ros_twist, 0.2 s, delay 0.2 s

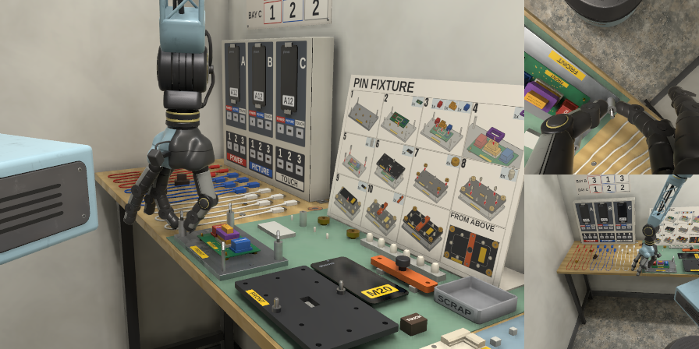R 572 124 43, 0 6 -100, -14 99 6, 9, tips 0 -17 175, 30 96 176, 0 15 177, -30 94 176. Base. Camera -135 -482 350, 83 50 -23, 52 -85 0

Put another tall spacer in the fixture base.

twist: {linear: {x: 0.000, y: 0.000, z: 0.007}, angular: {x: 0.00, y: 0.00, z: 0.00}}
gripper: {position: 0.011}
thumb: {thumb_x: 0.000, thumb_y: -0.011, thumb_z: 0.000}
index: {index_x: 0.000, index_y: 0.000, index_z: 0.000}
middle: {middle_x: 0.000, middle_y: 0.010, middle_z: 0.000}
ring: {ring_x: 0.000, ring_y: 0.000, ring_z: 0.000}
cmd_vel: {linear: {x: 0.000, y: 0.000}, angular: {z: 0.00}}
